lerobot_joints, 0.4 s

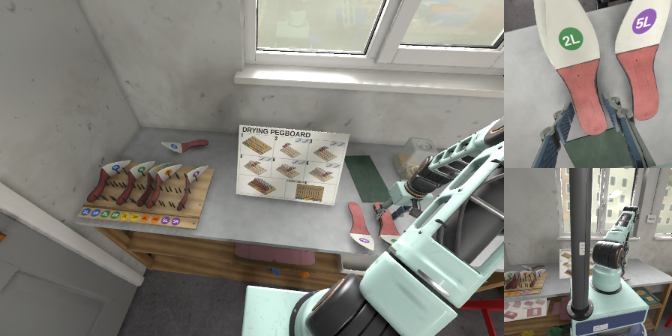R joints 47 53 9 95 -11 31 -34, 441 -341 39, 4 -1 -100, -4 100 -1, 56. Torso joints 409. Base. Head 6 49. Camera -2 143 763, 66 7 -75, 10 -99 0
{"j1.pos": 46.8, "j2.pos": 53.0, "j3.pos": 8.8, "j4.pos": 94.9, "j5.pos": -11.2, "j6.pos": 30.8, "j7.pos": -34.4, "grip.pos": 40, "t1.pos": 409.0, "forward.pos": 0.0, "left.pos": 0.0, "turn_left.pos": 0.0, "pan.pos": 5.8, "tilt.pos": 48.8}

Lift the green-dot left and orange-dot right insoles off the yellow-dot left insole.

{"j1.pos": 46.9, "j2.pos": 52.9, "j3.pos": 8.8, "j4.pos": 95.0, "j5.pos": -11.2, "j6.pos": 30.7, "j7.pos": -34.5, "grip.pos": 24, "t1.pos": 409.0, "forward.pos": 0.0, "left.pos": -0.1, "turn_left.pos": 0.0, "pan.pos": 5.6, "tilt.pos": 48.7}
